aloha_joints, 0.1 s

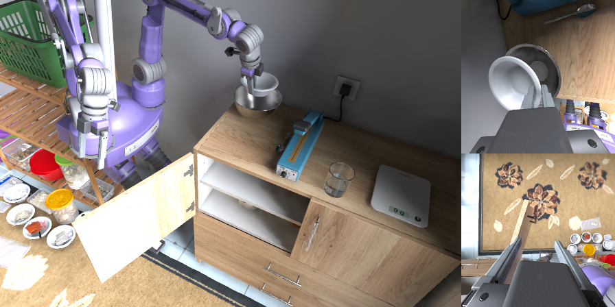R joints 33 -39 87 -13 73 67, 138 -370 971, -4 -34 -94, -99 11 0, 70. L joints -12 4 85 -23 85 15, 415 168 1012, 0 36 -93, 0 -93 -36, 14. Torso joints 233. Camera 780 -811 1673, -29 66 -69, 89 45 5
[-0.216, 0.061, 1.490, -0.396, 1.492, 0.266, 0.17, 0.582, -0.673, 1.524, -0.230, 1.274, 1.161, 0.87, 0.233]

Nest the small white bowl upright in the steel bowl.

[-0.216, 0.062, 1.504, -0.392, 1.489, 0.265, 0.11, 0.582, -0.673, 1.525, -0.230, 1.274, 1.161, 0.87, 0.233]
